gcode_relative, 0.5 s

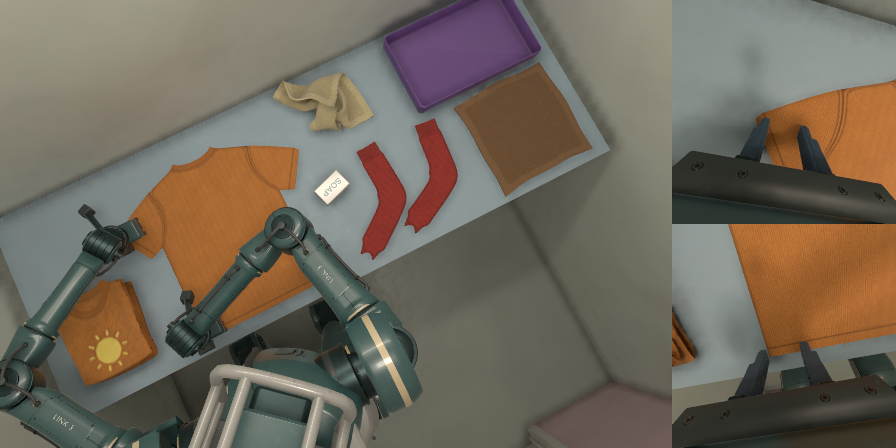R 248 125 842, 0 2 -100, 1 -100 -2, 44. L 563 205 832, 30 1 -95, 0 -100 -1, 40. Base. Camera 199 -188 2061, 12 -6 -99, -45 -89 0

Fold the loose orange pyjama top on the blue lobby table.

T1 G91 G1 X0.1 Y-0.7 Z-8.8 A0.0 B0.0 C0.0 S39.8
T2 G91 G1 X3.2 Y0.2 Z-5.7
